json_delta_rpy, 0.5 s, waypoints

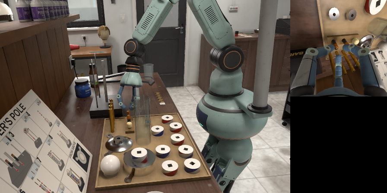R 451 96 81, 17 33 -93, 41 83 37, 26, tips 0 -21 147, 18 10 146, -18 10 146. Base. Camera 454 982 494, -8 -92 -39, -99 10 -3

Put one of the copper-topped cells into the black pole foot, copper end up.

{"arm": {"position": {"x": 2.0, "y": -0.2, "z": -12.0}, "rotation": {"roll": 0.1, "pitch": -0.2, "yaw": 0.0}, "grip": 0.19, "thumb": {"thumb_x": 0.0, "thumb_y": -0.4, "thumb_z": 0.5}, "index": {"index_x": 0.7, "index_y": 0.2, "index_z": 0.3}, "middle": {"middle_x": -0.7, "middle_y": 0.2, "middle_z": 0.2}}, "base": {"forward": 0.0, "left": -0.1, "turn_left": 0.0}}
